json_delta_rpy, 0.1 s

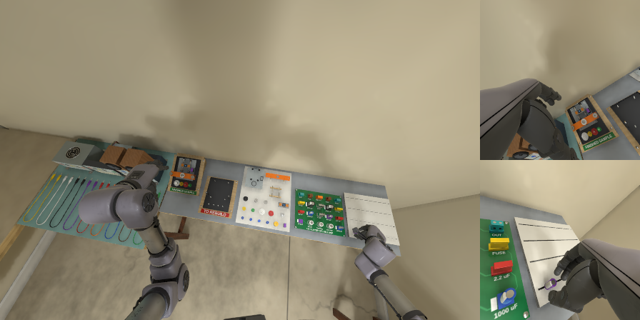R 181 -596 60, 0 1 -100, 42 -91 0, 26, tips 15 26 124, 22 67 125, 5 67 125, -11 40 66, -27 38 59. L 428 265 374, 7 6 -100, -99 15 -5, 96, tips 15 12 123, 26 -105 124, 5 -106 125, -16 -106 122, -40 -102 103. Base. Head -6 64. Camera 221 -6 930, 43 -4 -90, -10 -100 0

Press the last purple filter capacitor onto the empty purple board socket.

{}
